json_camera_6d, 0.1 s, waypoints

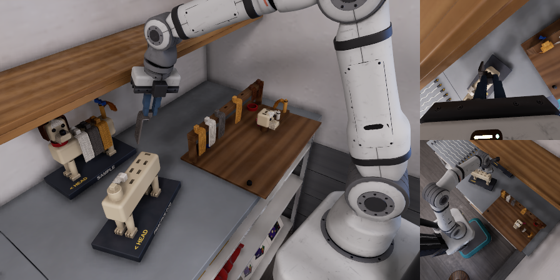R -159 -79 800, -27 70 65, 89 -8 46, 13. Base. Camera 699, -2 -80 -60
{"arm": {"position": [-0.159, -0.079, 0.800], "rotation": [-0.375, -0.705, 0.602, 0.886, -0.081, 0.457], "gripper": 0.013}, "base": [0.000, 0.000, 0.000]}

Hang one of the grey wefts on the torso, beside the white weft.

{"arm": {"position": [-0.174, -0.064, 0.793], "rotation": [-0.281, -0.716, 0.639, 0.918, -0.007, 0.396], "gripper": 0.000}, "base": [0.000, 0.000, 0.000]}
